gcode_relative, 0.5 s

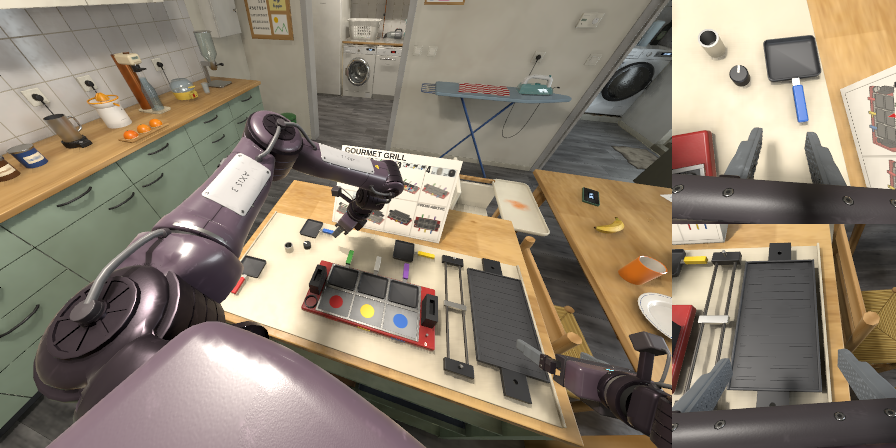R 493 -236 145, 58 27 -77, 42 -91 0, 110. L 545 353 93, -4 47 -88, 100 8 0, 44. Base. Head 37 46. Camera 120 48 665, 55 42 -72, 60 -80 0

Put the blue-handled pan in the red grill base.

T1 G91 G1 X0.1 Y0.4 Z0.1
T2 G91 G1 X17.3 Y48.8 Z-36.8 A-1.1 B0.3 C12.0 S43.9
